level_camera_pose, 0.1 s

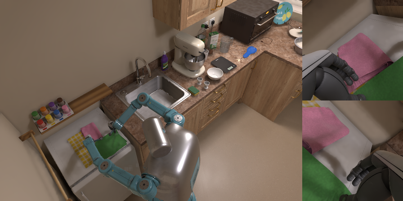R -415 1523 1016, -2 100 3, -63 -4 77, 30, tips 15 24 124, 21 69 125, 4 70 126. L -564 1511 894, 8 99 10, 63 3 -78, 30, tips 15 -24 124, 21 -69 126, 4 -70 125. Base. Camera 2399, -5 75 66, 100 6 0
R396881504498600503437496577030t500500500i500500500m500500500 L359878474508599510563503422030t500500500i500500500m500500500 B500500500

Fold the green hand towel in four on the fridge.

R396879505498600503437496577031 L359876474507599510563503422030t500501500
